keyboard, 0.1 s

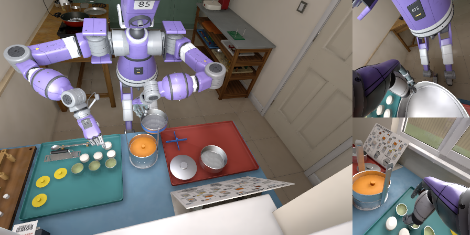R -268 709 486, 18 98 5, 47 -5 -88, 33, tips 15 14 124, 15 80 125, 6 43 75, -10 40 66. L -102 710 676, 12 99 -8, 77 -14 -62, 0, tips 16 -40 124, 22 -53 125, 5 -52 125, -13 -48 121. Base. Camera 879, 7 73 68, 99 -10 0

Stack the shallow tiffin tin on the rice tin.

R> a20 f14 q1 l1 x1 L> a11 f3 s11 e2
